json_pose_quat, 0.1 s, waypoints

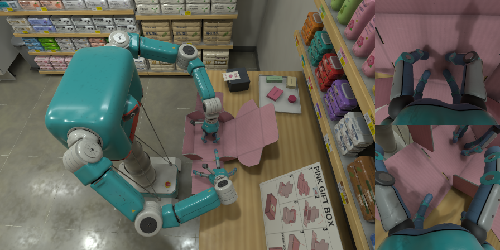R 488 -187 906, -14 68 -72, 99 11 -8, 126, tips 0 -97 106, 93 0 110, 0 90 111, -24 0 123. L 465 -4 876, 0 -20 -98, -71 69 -14, 44, tips 0 27 120, 30 0 123, 0 -30 123, -25 0 121. Base. Camera 430 -581 1891, -7 54 -84, 100 6 -5
{"right": {"position": [0.488, -0.187, 0.906], "rotation": [0.303, -0.628, -0.682, -0.220], "gripper": 0.126, "thumb": [0.000, -0.097, 0.106], "index": [0.093, 0.000, 0.110], "middle": [0.000, 0.090, 0.111], "ring": [-0.024, 0.000, 0.123]}, "left": {"position": [0.465, -0.004, 0.876], "rotation": [0.039, 0.382, -0.919, 0.090], "gripper": 0.044, "thumb": [0.000, 0.027, 0.120], "index": [0.030, 0.000, 0.123], "middle": [0.000, -0.030, 0.123], "ring": [-0.025, 0.000, 0.121]}, "base": [0.000, 0.000, 0.000]}

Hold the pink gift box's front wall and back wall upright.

{"right": {"position": [0.498, -0.142, 0.894], "rotation": [0.326, -0.608, -0.694, -0.206], "thumb": [0.000, -0.098, 0.105], "index": [0.097, 0.000, 0.107], "middle": [0.000, 0.097, 0.107], "ring": [-0.023, 0.000, 0.123]}, "left": {"position": [0.465, -0.005, 0.863], "rotation": [0.040, 0.383, -0.917, 0.098], "gripper": 0.048, "thumb": [0.000, 0.031, 0.123], "ring": [-0.030, 0.000, 0.123]}, "base": [0.000, 0.000, -0.001]}
